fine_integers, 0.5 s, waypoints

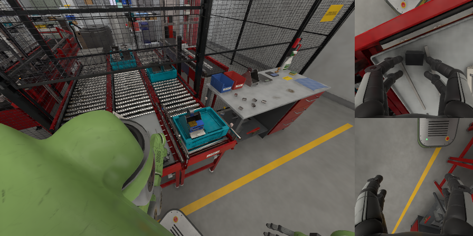R 355 -291 198, 0 0 -100, 0 100 0, 126, tips 18 -74 147, 18 74 147, -18 74 147, -18 -74 147. L 303 412 30, 0 0 -100, -68 74 0, 48, tips 18 32 146, 18 -31 147, -18 -32 147, -18 32 146. Base. Head 43 46. Camera 91 56 881, 51 48 -72, 68 -73 0
35513,-29140,19787,0,-31400,-8,12610,1842,-7384,14667,1842,7366,14673,-1842,7366,14673,-1842,-7365,14673,30288,41233,2999,11415,-29245,-37,4775,1834,3231,14629,1842,-3143,14693,-1842,-3223,14655,-1842,3194,14632,0,0,0,7503,7990

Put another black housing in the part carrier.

35499,-29148,19789,0,-31403,7,12610,1842,-7381,14669,1842,7362,14675,-1842,7362,14675,-1842,-7362,14675,30321,41180,2865,11421,-29270,-48,3222,1834,2103,14630,1842,-2543,14693,-1842,-2100,14656,-1842,2081,14632,-4,-10,-1,7501,7990
